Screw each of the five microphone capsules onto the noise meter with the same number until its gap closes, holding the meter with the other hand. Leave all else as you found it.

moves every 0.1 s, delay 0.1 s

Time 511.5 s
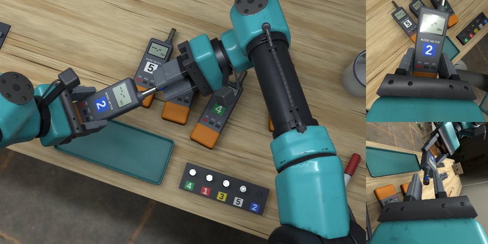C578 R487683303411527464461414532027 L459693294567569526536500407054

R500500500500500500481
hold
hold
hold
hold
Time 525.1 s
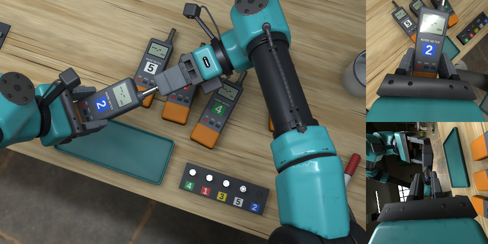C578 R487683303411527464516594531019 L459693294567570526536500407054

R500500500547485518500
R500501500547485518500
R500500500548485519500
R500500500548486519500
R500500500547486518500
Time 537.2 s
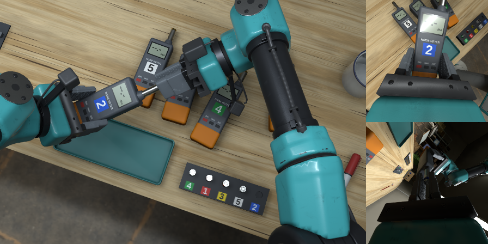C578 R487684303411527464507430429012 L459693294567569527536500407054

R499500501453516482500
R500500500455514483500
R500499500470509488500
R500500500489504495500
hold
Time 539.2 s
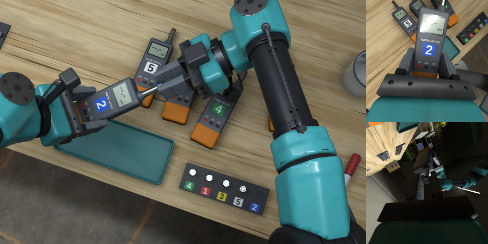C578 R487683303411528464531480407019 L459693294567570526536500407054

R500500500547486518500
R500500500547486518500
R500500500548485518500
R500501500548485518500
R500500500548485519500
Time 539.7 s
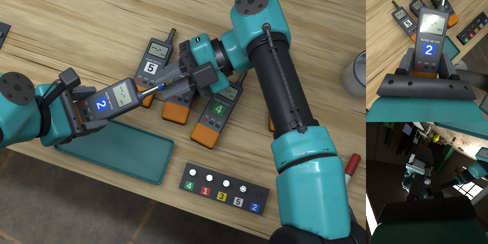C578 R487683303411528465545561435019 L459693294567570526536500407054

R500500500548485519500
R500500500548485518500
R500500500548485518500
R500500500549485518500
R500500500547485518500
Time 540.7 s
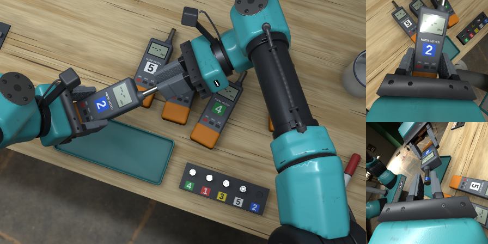C578 R487684303411527464473532591019 L459693294567570526536500407054

R500499500548486518500
R500500500547485518500
R501500500548485518500
R500501500545486517500
R500500500530491512500
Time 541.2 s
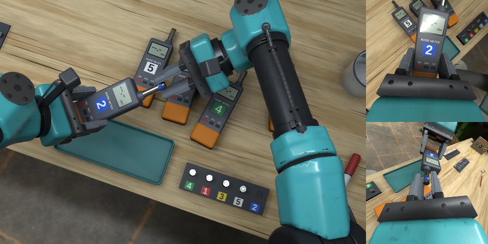C578 R487683303411528465455441567019 L459693294567570526536500407054

R500500500512496505500
hold
R500500500500500500481
hold
hold
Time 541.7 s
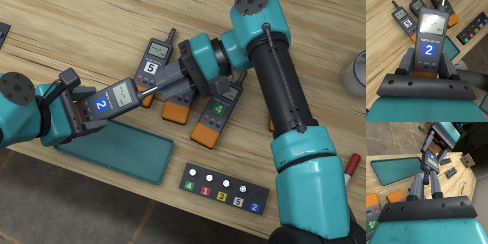C578 R487683303411528464457427552014 L459693294567569527536500407054

hold
R500500500497501499500
R500500500482506493500
R500500500464512486500
R500499500454514482500
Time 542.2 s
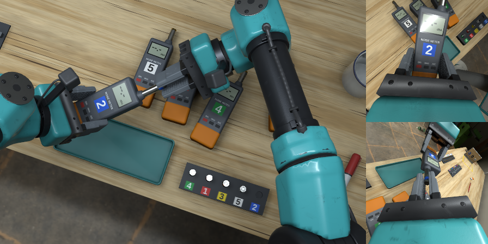C578 R487683303411528465455442568012 L459693294567569527537500407054

R499500500452515482500
R499500500452515482500
R500500500453515482500
R500500500452515482500
R500500500453515482500
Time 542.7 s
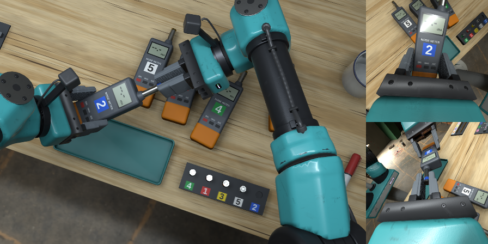C578 R487683303411528465474532591012 L459693294567569526536500407054

R500500500452515481500
R500499500451515481500
R500500500452515482500
R500500500453515482500
R500500500453515482500
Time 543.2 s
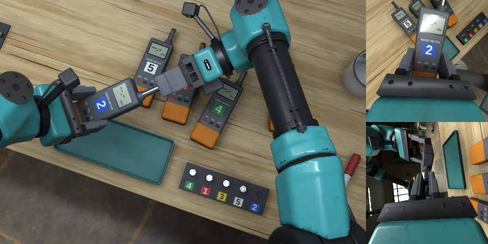C578 R487683303411527464512591539012 L459693294568569526536500407054

R500500500453515482500
R500500500452515481500
R500499500452515481500
R499499500453515482500
R500500500453515482500
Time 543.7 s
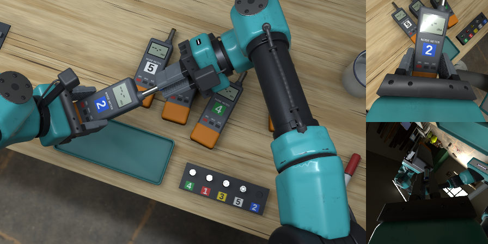C578 R487683303411527464544568442012 L459693294568569526536500407054

R500500500452515482500
R500500500453515482500
R500499500452515481500
R500499500452515482500
R499500500453515482500
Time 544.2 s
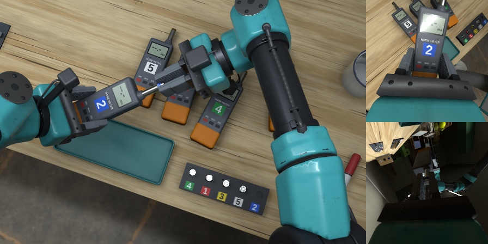C578 R487683303411528464534489407012 L459693294568569527536500407054

R500500500452515482500
R500499500453515482500
R500499501452515481500
R499499501452515481500
R500500500454515482500
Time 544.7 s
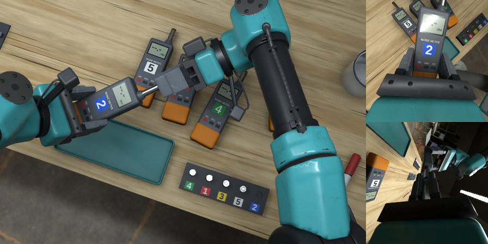C578 R487683303411528464494414449012 L459693294568569527536500407054

R500500500471510489500
R500500500489504496500
hold
L500500500
R500500500500500500513
hold
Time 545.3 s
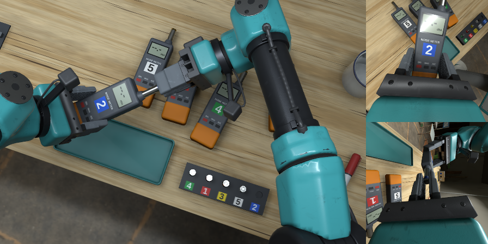C578 R487683303410527465473404493012 L459693294568569526536500407054

hold
hold
R502500500
R512497504501499500500
R524494508503499500500 L500500501499499500500
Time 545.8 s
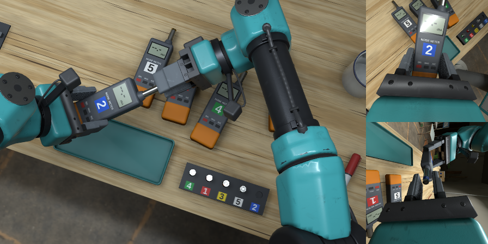C578 R488683303410527465473404493025 L459693294567570526536500407054

R527497503514497502500 L498502506497494501500
R521502494527494504500 L496505512494488503500
R516506488536490505500 L496507515493485504500
R514510485542488506500 L496507516493484505500
R511511483544486505500 L496506515494484504500
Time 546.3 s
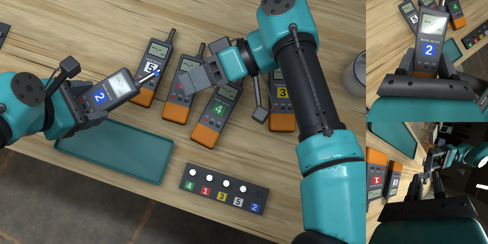C578 R499683302412535468481412457025 L458696298560574530550495413054

R512511482545484504500 L496506515495484504500
R512511482546482503500 L496506516495483504500
R513512482545481503500 L496506516495483504500
R513512481545479502500 L496507515495482504500
R513512481545478500500 L495507515496482503500
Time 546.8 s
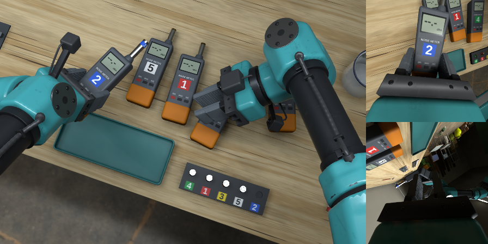C578 R506690293416549478509473404025 L455699307543582537574491433054

R513511481545476499500 L496506516497482503500
R513511481544474498500 L496506516498482503500
R514512481543472497500 L496507516498481503500
R513511482541471496500 L496506516499481502500
R513511482540471495500 L496507516499482502500
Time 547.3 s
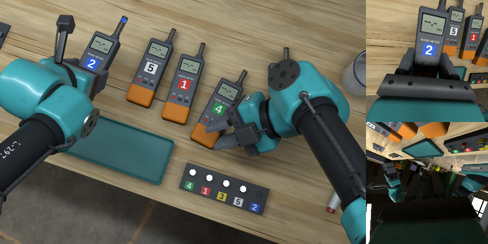C578 R512695284423563488547543423025 L453703314526587542591493460054

R513511481541469494500 L495506516500481502500
R514512481540467493500 L495506516500481503500
R514511481538466491500 L495506516501481502500
R514511481536466490500 L495506515502482502500
R513511481535465489500 L495507515502482502500
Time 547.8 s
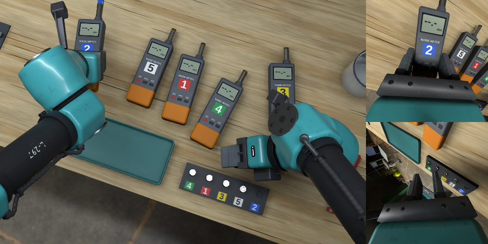C578 R520702274433575500574566506025 L450706323505588546600497494054

R514512481534464488500 L496512513502484502500
R513511481532463487500 L497522509502489501500
R512514483528465487500 L498529505501494501500
R511519485524470488500 L499532502
R508518489517478491500 L500528500
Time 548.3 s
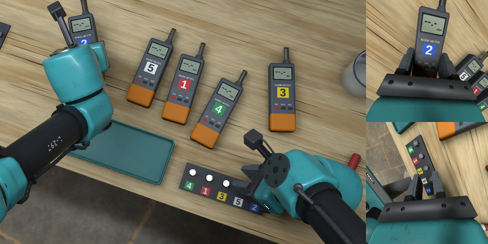C578 R527708264447584511552523582025 L448714330490587549598500521054

R504509495507490496500 L499517500
L500508500
R500500500500500500500
L500501499500500500500
L500501499
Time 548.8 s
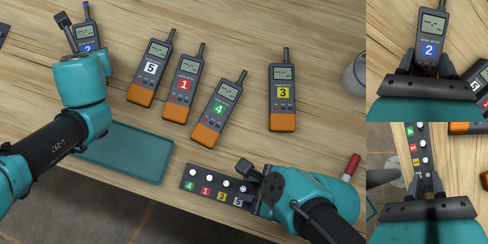C578 R530714260452586515530500595025 L448724330489586549597500522054

hold
hold
L500501500499500500512
hold
hold
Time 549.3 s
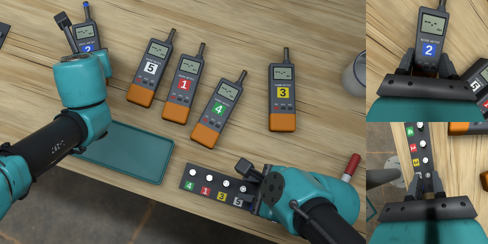C578 R530714260452586515530500595025 L448725330489586549597500522059

hold
L502491494
L504474485
L511465479500504500500
L520472478499510500500
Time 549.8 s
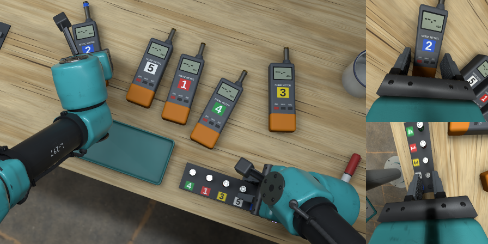C578 R530714260452586515530500595025 L448722328489587549597500522066

L531485481498517500503
L542495483498525500500
L549501484500530500500
L550503483501531499500
L538503488501523499500
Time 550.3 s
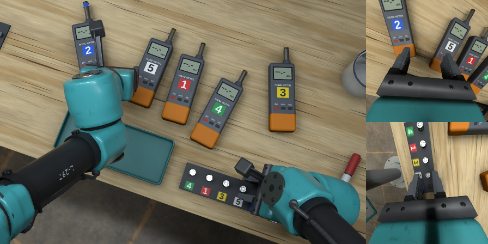C578 R530714260452586515530500595025 L467712317506587548599501486069

L518502494501511499500
hold
L499500500500500500500
hold
hold
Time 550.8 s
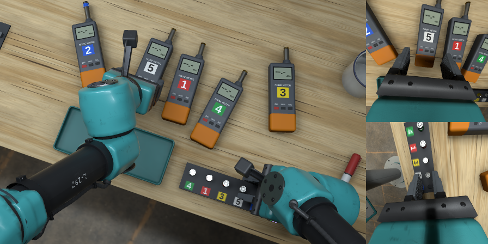C578 R530714260452586515530500595025 L477713314517587547594500465069

R496508501 L502511506
R492515503 L505521511
R491516503 L505525513499500500500
R493512502 L505522511
R495509501 L503516509
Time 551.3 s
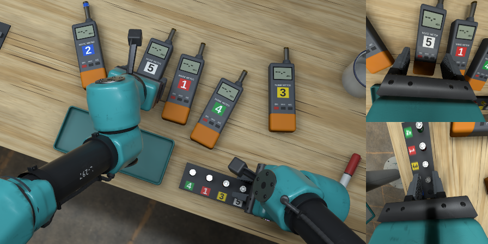C578 R527719261452586515530500595025 L478720317517587546594500465069

R497505501 L501510506
R499502501
hold
hold
R500500500500500500483 L500500500500500500460
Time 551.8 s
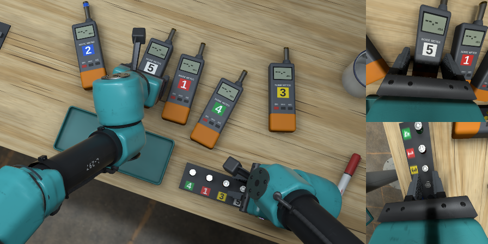C578 R526722261452586515530500595025 L479725320517587546594500465069

L500500500500500500460
L500500500500500500460
L500500500500500500460
L500500500500500500490
L500500500500500500490
